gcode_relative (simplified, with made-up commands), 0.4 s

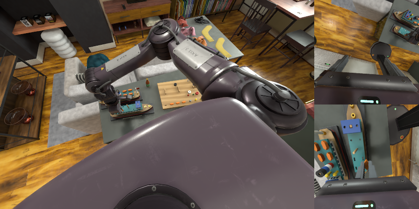R 433 34 144, 0 0 -100, -94 35 0, 11. L 348 385 499, 0 0 -100, 0 -100 0, 110. Base. Head -31 65. Camera 108 -29 743, 36 -23 -90, -52 -85 0

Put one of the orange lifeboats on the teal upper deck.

T1 G91 G1 X23.3 Y27.9 Z-22.9 A0.0 B0.0 C0.0 S0.0
